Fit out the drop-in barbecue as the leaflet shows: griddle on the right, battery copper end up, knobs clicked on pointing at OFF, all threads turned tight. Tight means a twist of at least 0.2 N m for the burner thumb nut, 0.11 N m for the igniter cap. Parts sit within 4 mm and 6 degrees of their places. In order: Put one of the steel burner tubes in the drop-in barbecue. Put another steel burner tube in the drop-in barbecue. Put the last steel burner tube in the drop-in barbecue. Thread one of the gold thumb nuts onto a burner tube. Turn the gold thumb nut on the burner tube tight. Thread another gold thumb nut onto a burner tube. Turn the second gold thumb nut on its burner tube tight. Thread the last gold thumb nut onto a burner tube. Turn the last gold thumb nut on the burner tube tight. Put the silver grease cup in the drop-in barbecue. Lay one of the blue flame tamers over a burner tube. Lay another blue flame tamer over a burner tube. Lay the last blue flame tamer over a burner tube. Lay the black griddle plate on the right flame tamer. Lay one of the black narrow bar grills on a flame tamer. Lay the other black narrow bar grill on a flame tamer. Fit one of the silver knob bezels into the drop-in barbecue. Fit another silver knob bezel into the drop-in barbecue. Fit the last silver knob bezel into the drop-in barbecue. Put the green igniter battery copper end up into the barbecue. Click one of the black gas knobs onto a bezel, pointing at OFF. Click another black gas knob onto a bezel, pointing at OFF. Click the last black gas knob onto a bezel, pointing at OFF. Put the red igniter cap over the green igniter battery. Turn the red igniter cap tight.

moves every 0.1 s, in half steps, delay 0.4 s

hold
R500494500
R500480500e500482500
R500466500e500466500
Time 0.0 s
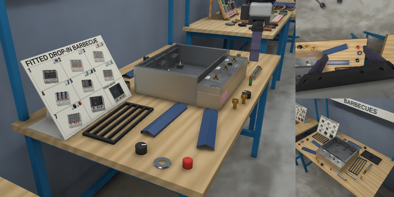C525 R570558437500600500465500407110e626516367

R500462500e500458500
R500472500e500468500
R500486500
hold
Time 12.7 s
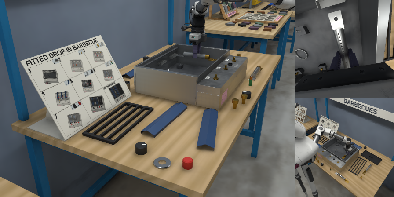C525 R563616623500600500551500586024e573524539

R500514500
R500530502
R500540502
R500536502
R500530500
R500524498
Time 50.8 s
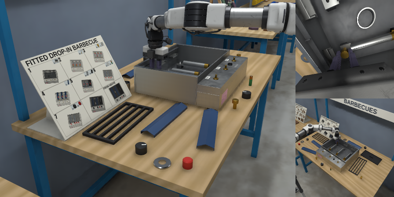C525 R508620574500600501569501427023e541543492

R500508500500610500500
R500506500500610500500
R500506500500610500500
R500508500500602500510
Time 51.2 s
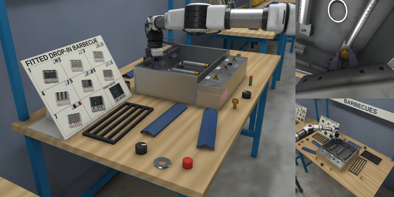C525 R508620574500600501497501400023e541544491

R500508500500566500508
R500508500500526500500
hold
R500502500500494500500
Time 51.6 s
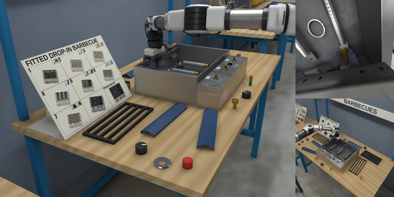C525 R508620574500600500427500431023e541545491

R500498500500454500500
R500498500500412500500
R500500500500392500500
R500502500500388500500
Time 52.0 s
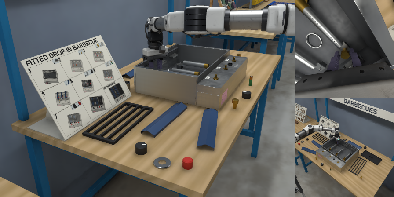C525 R508621574500600500415500447031e541546491

R500500500500386500500
R500500500500386500500
R500500500500386500500
R500500500498386500500
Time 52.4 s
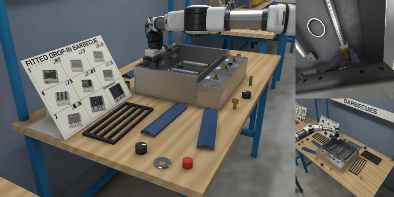C525 R509621574500600500462500408031e541545491

R500500500498386500500
R500500500500388500500
R500500500500388500500
R500500500500386500500
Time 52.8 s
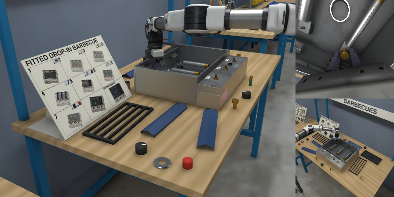C525 R509621574500600500543500410031e541544492

R500500500500386500500
R500500500500386500500
R500500500500386500500
R500500500498386500500
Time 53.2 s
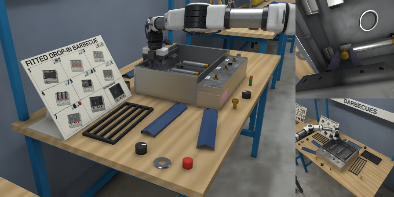C525 R508621574501600500595499470031e541543492

R500500500498388500500
R500500500500388502500
R500500500500386502500
R500500500500386500500
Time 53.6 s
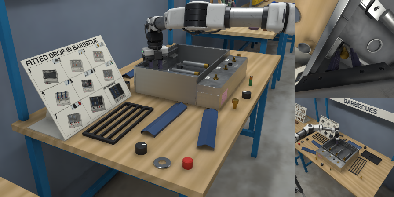C525 R509621574501600500587499550031e541542493

R500500500500386500500
R500500500498386500500
R500500500498388500500
R500500500500388500500
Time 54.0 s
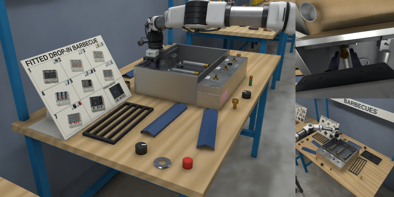C525 R508621574500600500522500597031e541541493

R500498500500386500500e502482508
R500498500500394500500
R500500502500432500500
hold
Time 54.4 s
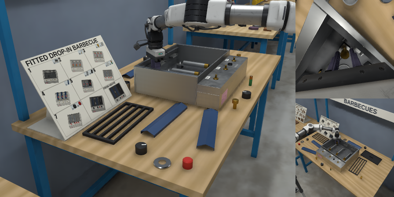C525 R508621574500600500453500588031e542540493

R498500500500496500500
hold
R500498500500500500468
hold
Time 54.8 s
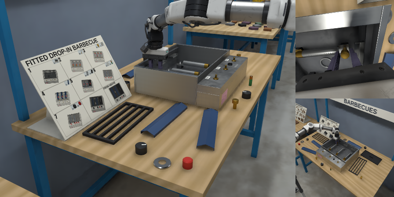C525 R509621574501600500407500536031e542537494

hold
hold
hold
hold
R500500500500508500500
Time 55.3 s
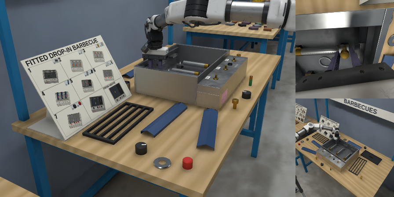C525 R508621574501600500406500535024e542537494

R500500500500546500500
R500500498500588500500
R500500498500608500500
R500500500500612500500
R500500500500614500500
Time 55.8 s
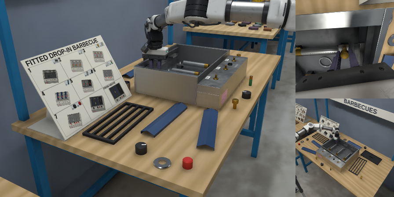C525 R508621574501600500407500537023e542537494

R500500500502614500500
R500500500502614500500
R500500500500614500500
R500500500500614500500
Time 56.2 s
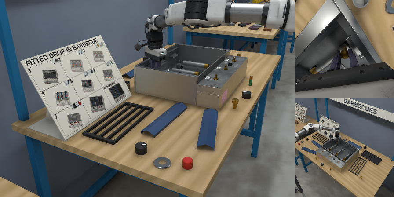C525 R508621574500600500463500593023e542539494

R500500500502614498500
R500500500502614498500
R500500500500612498500
R500500500500612498500
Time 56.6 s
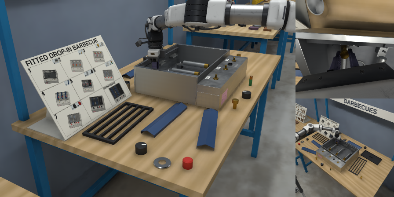C525 R508621574500600500534500594023e542540493

R502500500502614498500
R502500500502614498500
R502500500500614498500
R502500500500614498500
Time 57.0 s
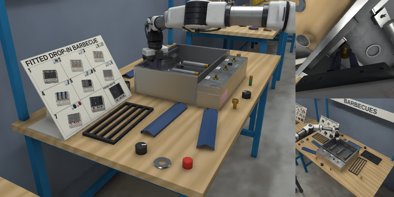C525 R508621574500600500596500530023e541542493

R502500500500614498500
R502500500500614498500
R502500500500614498500
R502500500500614498500
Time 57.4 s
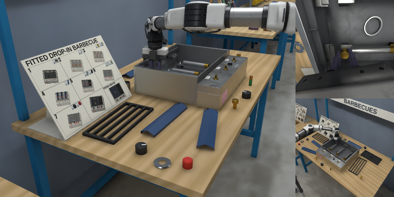C525 R508621574500600500586500450023e541543492

R502500500500612498500
R502500500500612498500
R502500500500614498500
R502500500498614498500
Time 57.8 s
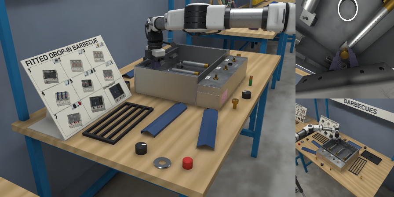C525 R508621574500600500521501402023e541544492

R502500500498606498500
R502500498500568500500
R502500498500526500500
hold
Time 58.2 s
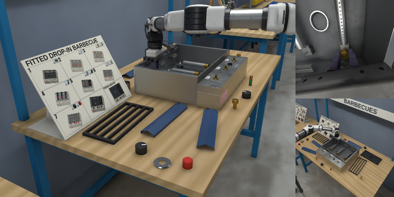C525 R508621574500600501443501418023e541545492

hold
R502500500500500498510
R502500498500500500508
hold
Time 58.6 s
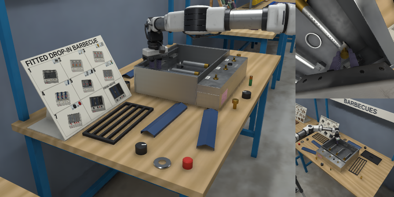C525 R508621574500600501415500447023e541545491

hold
R500500500500492498500
R500500502500454498500
R500500502498412500500
R500500500498390500500
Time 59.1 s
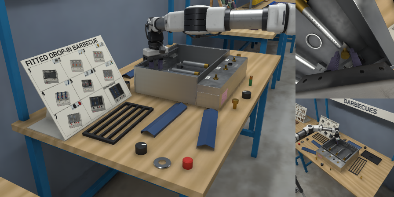C525 R509621574500600501415500447033e541545491

R500500500500386500500
R498500498500386500500
R500500500500388500500
R500500500500388500500
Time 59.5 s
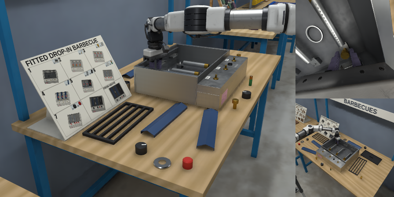C525 R509621574501600500436500423031e541545492

R500500500498386500500
R500498500498386500500
R500498500500386502500
R500500500500386502500
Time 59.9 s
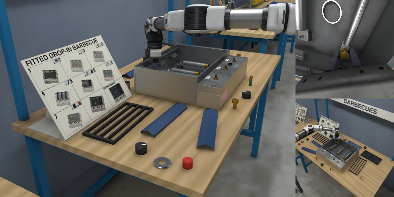C525 R508621574501600500523500403031e541544492

R500500500500386500500
R500500500500388500500
R500500500500388500500
R500500500500386500500
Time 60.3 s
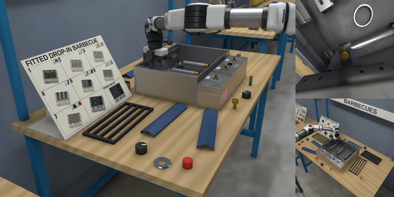C525 R508621574500600500587500451031e541543492

R500500500500386500500
R500500500500386500500
R500500500498386500500
R500500500498386500500
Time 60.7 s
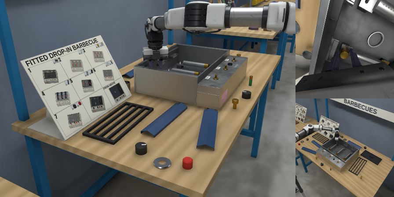C525 R509621574500600500595500530031e541543492

R500500500500388500500
R500500500500388502500
R500500500500386500500
R500500502500386500500
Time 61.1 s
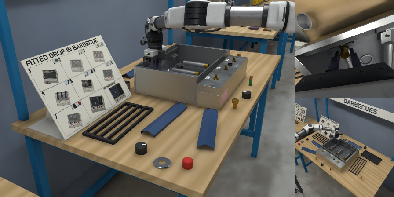C525 R508621574501600500542500591031e542541493

R500500500498386500500
R502500500498386500500
R500500500500394500500
R500500500500434500500e504482506
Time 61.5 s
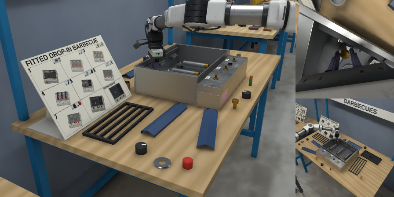C525 R508621574501600501462500592031e542540493

R500498500500474500500
R500498500
R498498500500500500468
hold
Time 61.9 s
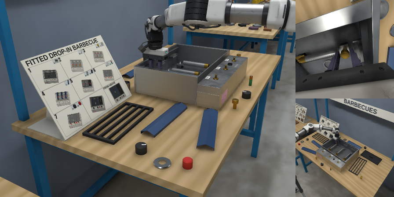C525 R508621574500600500408500540031e542538494

hold
hold
hold
hold
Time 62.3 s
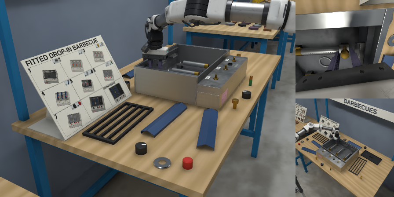C525 R508621574500600500406500535031e542537495

R500500498500508500500
R500500498500546500500
R500500498500588500500
R500500500500608500500
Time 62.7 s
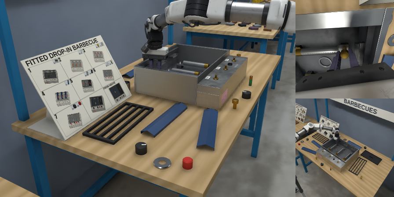C525 R508621574500600500406500535023e542537495

R500500500500612500500
R500500500500614500500
R500500500500614500500
R500500500500614500500
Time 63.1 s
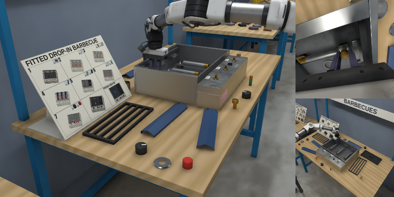C525 R508621574500600500429500571023e542538494

R500500500500614498500
R500500500500614498500
R500500500500614498500
R500500500502614500500
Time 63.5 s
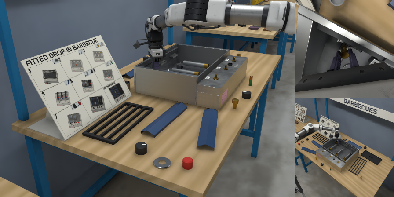C525 R508621574500600500503500600023e542540493

R500500500502612500500
R500500500500612498500
R500500500500614498500
R502500500500614498500
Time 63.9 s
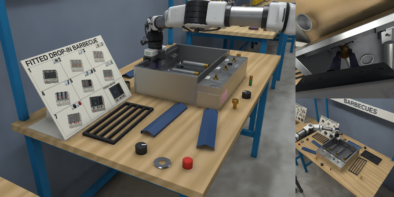C525 R508621574500600500576500565023e541542493

R502500500500614498500
R502500500500614498500
R502500500500614498500
R502500500500614498500
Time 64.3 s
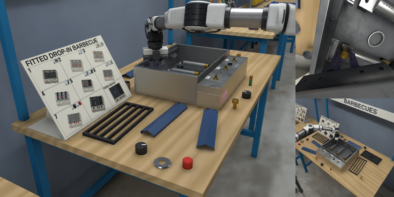C525 R508621574500600500599500488023e541543492

R502500500500614498500
R502500500500614498500
R502500500500612498500
R502500500500612498500
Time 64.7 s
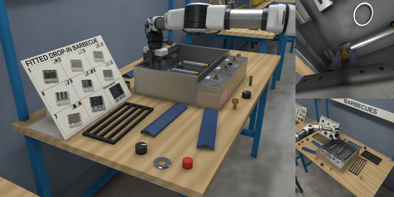C525 R508621574499600500559501419023e541544492

R502500500498614498500
R502500500498614498500
R502500500500606498500
R502500498500568498500
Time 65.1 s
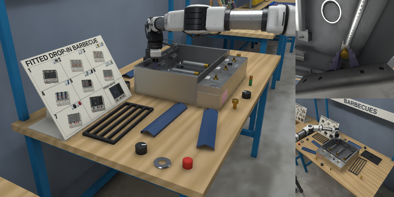C525 R508621574499600501481501402023e541545491

R502500498500526500500
hold
hold
R502500498500500498510
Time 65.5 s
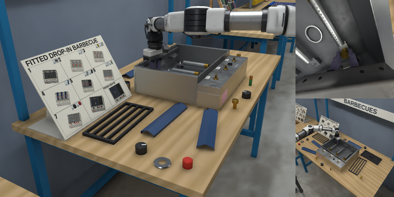C525 R508621574500600500418500443023e541546491

R502500498500500498508
hold
hold
R500500500500492500500
R500500500498454500500
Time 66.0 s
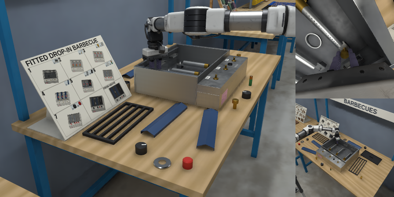C525 R508621574500600501415500448023e541546491

R500500500498412500500
R500500500500390500500
R500500500500386500500
R500500500500386500500
